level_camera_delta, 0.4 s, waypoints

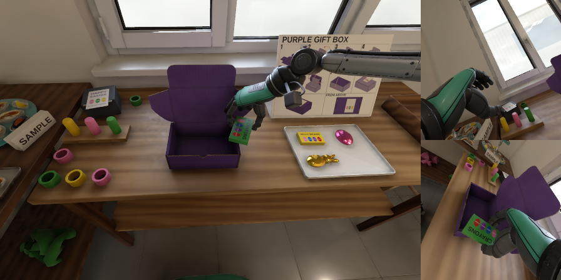R 100 369 385, 0 100 1, -95 0 31, 50, tips 15 14 124, 24 79 126, 6 79 125, -10 42 56, -22 42 51. L -429 238 222, 25 53 81, 5 83 -55, 55, tips 15 -12 124, 21 -82 126, 4 -82 126, -13 -83 121, -27 -85 109. Base. Head -3 40. Camera 502, 1 75 66, 100 -1 0

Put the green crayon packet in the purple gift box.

R351520510499462501485t500509499i500496500m500496499r499500501l501500500 L500501499500500500501t500501501i500500500m500500500r500500500l500500500 B500500500
